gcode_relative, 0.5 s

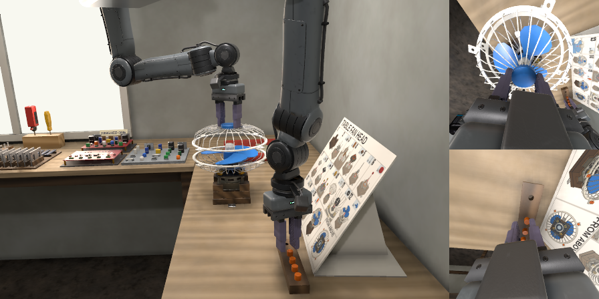R 187 -443 52, 1 -1 -100, 98 -19 1, 23. L 287 -34 250, 0 0 -100, 40 -91 -1, 50. Base. Camera -293 -1018 473, 48 84 -26, 86 -50 -4

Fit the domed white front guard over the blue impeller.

T2 G91 G1 X-0.8 Y-1.2 Z-23.6 A-0.6 B-0.4 C0.0 S40.3
